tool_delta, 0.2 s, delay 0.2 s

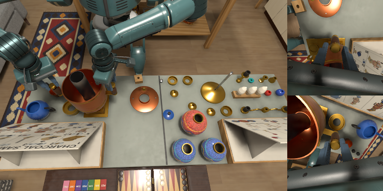R -349 528 296, 0 100 1, -84 0 -54, 24. L -114 523 304, 1 100 -1, -22 -1 -97, 35. Base. Camera 770, 2 90 44, 100 -2 0

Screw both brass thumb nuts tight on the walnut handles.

R500500500500500500476 L499500506500500502500 B500500500
